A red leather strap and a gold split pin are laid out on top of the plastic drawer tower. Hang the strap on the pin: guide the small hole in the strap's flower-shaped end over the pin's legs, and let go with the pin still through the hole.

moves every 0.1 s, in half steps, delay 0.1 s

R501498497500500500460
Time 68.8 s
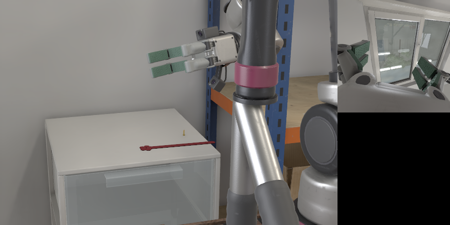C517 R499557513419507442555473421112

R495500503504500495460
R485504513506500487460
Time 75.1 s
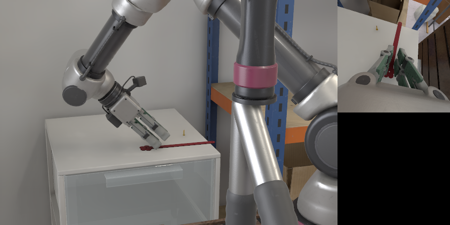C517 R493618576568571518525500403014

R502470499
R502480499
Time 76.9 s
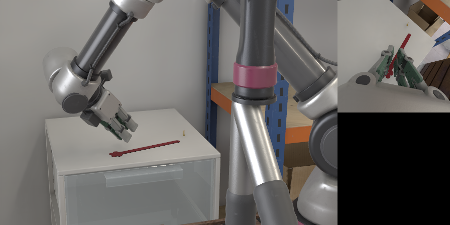C517 R474611570546570554577499436012

R503496501
hold
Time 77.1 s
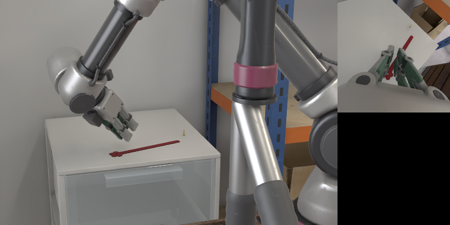C517 R474611571543571556579500439012

R503498498500502500522
R503500494500510500500
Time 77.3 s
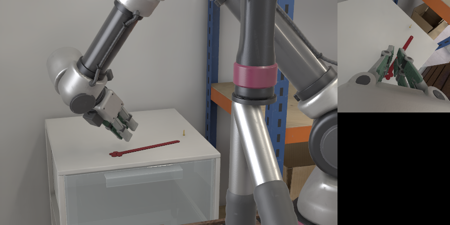C517 R474611571544571556579500439012

R502504492500520500500
R502508492500526500500
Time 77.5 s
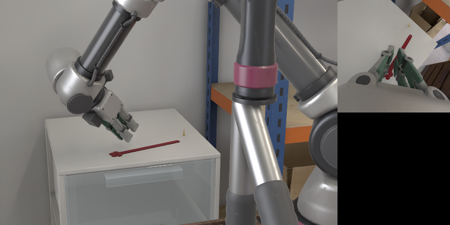C517 R475611570545570555577500436012

R504510491500530500500
R504510491500532500500
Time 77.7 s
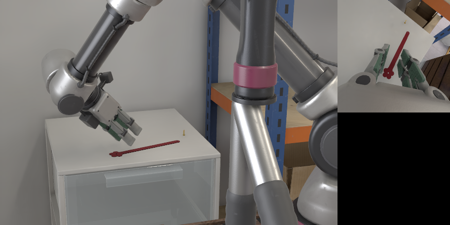C517 R475613569552570549569500427034

R505510493500530500500
R504512495499522498500
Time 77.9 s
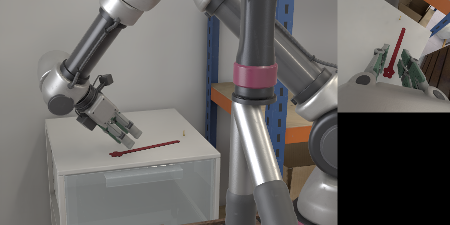C517 R475614569557570542560500420034

R504514495499512498500
R502514496500506500500
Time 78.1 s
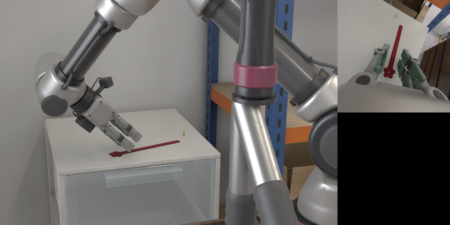C517 R475616568560570538554499416034

R502512499
R502506499
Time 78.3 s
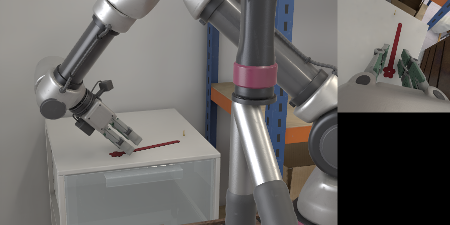C517 R475618568561570537552499415034

hold
hold
R502504499501500502478
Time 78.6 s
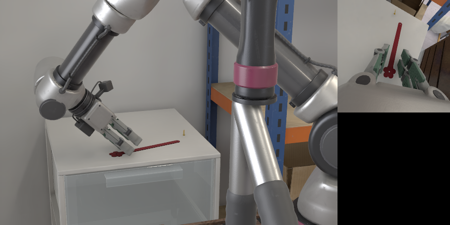C517 R475618568561570537552499415034

hold
hold
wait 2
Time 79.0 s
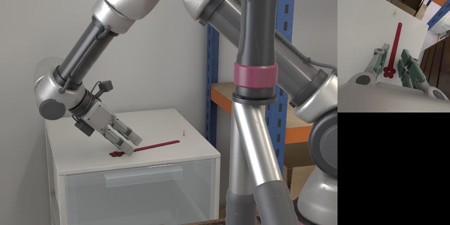C517 R475618568561570537552499415034

R503504501
R504500500
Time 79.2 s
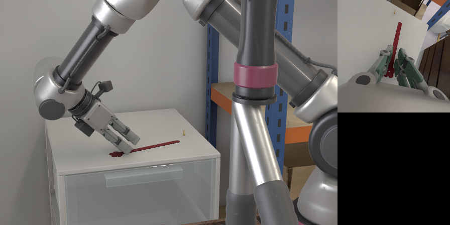C517 R475618568561570537552499415014

R504486500
R504472500
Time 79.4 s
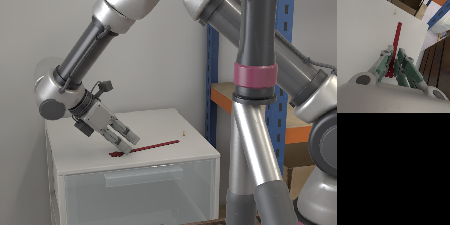C517 R475618568561570537552499415014

R503468501
R502476499
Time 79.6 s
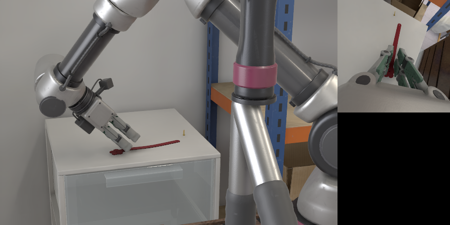C517 R475615568561570537552500415014

hold
hold
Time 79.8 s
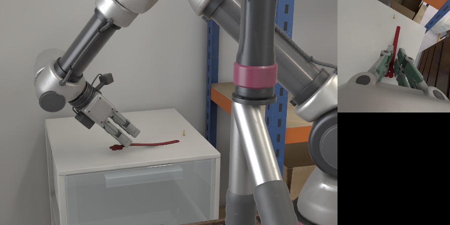C517 R475613568561570537552500415014

hold
R497492511502492499500
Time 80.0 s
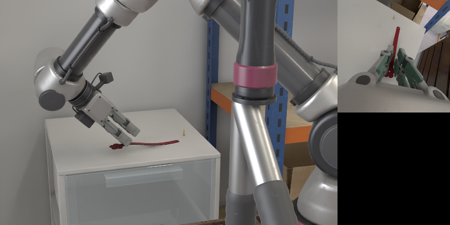C517 R475613568561570537552500415014

R493490525502484499500
R492488537500476500500
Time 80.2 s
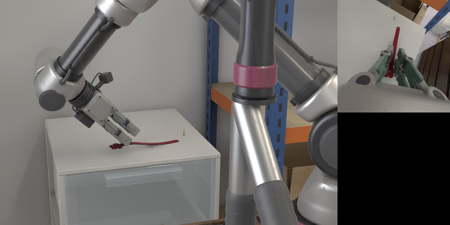C517 R475612569560570539554500416014

R492490542500470500500
R495492542500468500500
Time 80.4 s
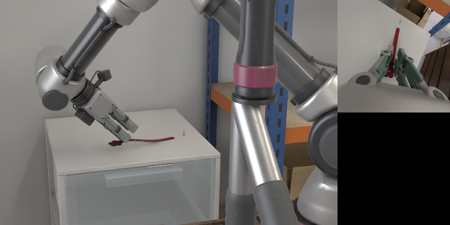C517 R474612573557570543561499421014

R499496542500468500500
R503496542501470502500
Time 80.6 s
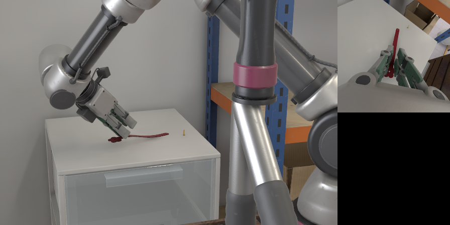C517 R473611578552570549570499428014

R507496540501470502500
R509496536500468500500
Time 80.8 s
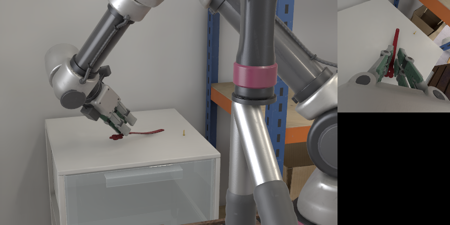C517 R473611583546570555577499437014

R515498533500470500500
R517496529501472502500
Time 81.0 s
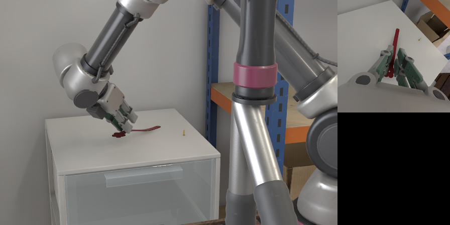C517 R473611587539570559584499446014

R519496526501474502500
R520496523501474502500
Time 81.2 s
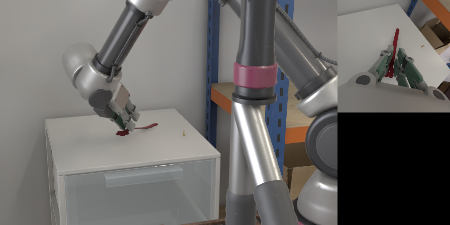C517 R475611590533570563589499455014

R521498520500476500500
R524496518500478500500
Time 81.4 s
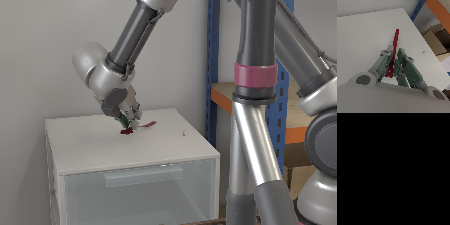C517 R477611593526570566593499464014

R523496517500480500500
R525496516500480500500
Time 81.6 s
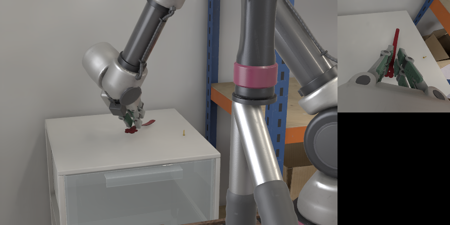C517 R479611595521570568596499472014

R527498515500480500500
R527496515499482503500
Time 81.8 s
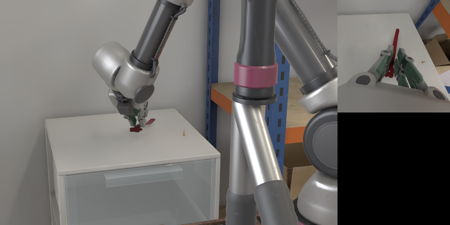C517 R482611597516570569598498479014

R526498513499482503500
R528496512500482500500
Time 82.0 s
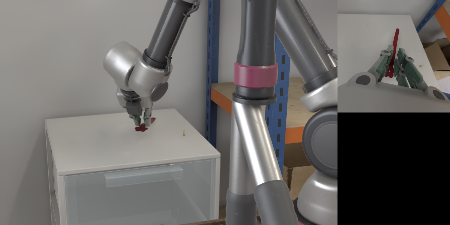C517 R484611599511571570599499486014

R531498510500482500500
R530498508500484500500
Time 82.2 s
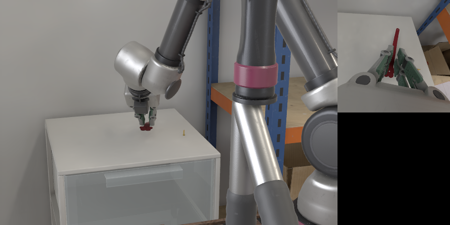C517 R487611600506571570600499493014

R530498508500484500500
R530500508500484500500
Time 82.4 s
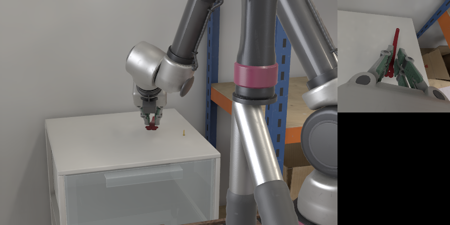C517 R490611601502571571600499499014

R533500509500484500500
R532500507500486500500
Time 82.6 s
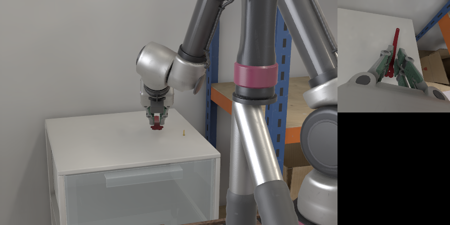C517 R493612602497571571600499505014

R528500505500486500500
R523500503500490500500
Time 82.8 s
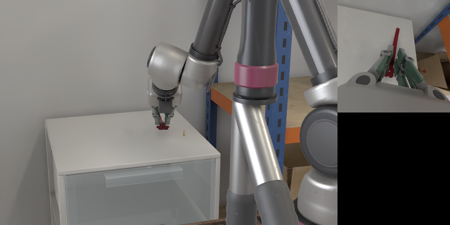C517 R497612603493571570599499510014

R518498503500492500500
hold
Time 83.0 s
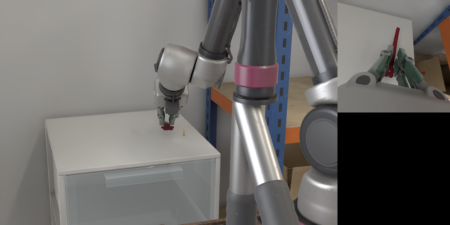C517 R499612603491571570599499514014

hold
hold
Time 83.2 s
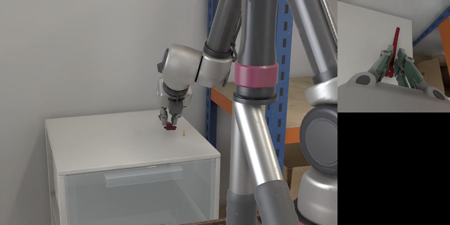C517 R500613604489571570599499517014

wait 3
R499496498
hold
hold
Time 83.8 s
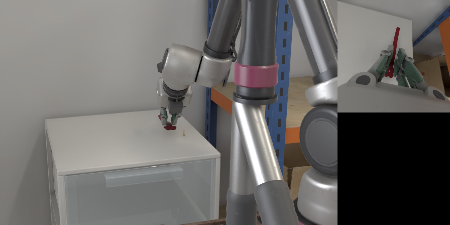C517 R500613604489571570599499517014

hold
R527498498
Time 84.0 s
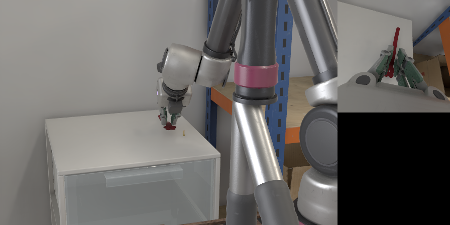C517 R500612604489571570599499517014

R550500499
R548500500
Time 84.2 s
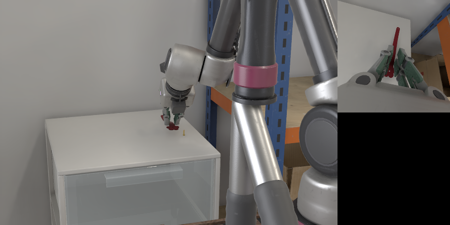C517 R504613604489571570599499517014

R530500499
R514500496
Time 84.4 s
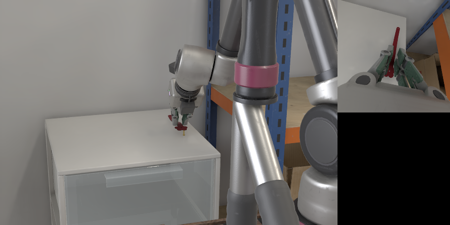C517 R508613604489571570599499517014

hold
hold
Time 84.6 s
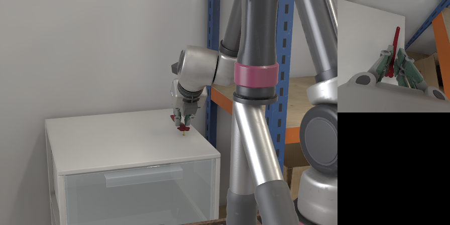C517 R509613604489571570599499517014

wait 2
R502498499
R500500500
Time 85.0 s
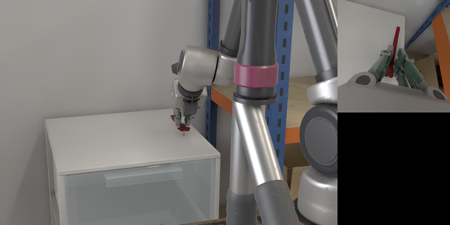C517 R509613604489571570599499517014

R500502500
R500502500
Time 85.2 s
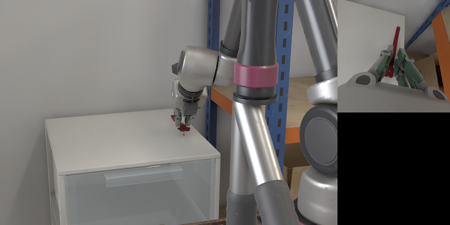C517 R509613604489571570599499517014

R502502499
R501500497
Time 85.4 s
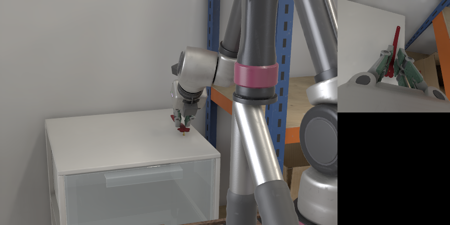C517 R509614604489571570599499517014

hold
hold
